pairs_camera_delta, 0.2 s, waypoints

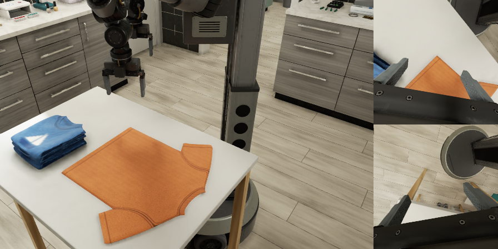R -215 -314 1412, 0 82 58, 99 7 -10, 110. L -212 -113 1126, 0 81 58, 99 7 -9, 110. Base. Camera 702, 0 -82 -58

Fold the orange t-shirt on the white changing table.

R: position x=+0 y=+0 z=-1 rotation rx=+0.1 ry=+0.0 rz=+0.0 | L: position x=+0 y=+0 z=+0 | base forward=+61 left=+12 turn_left=+22.1
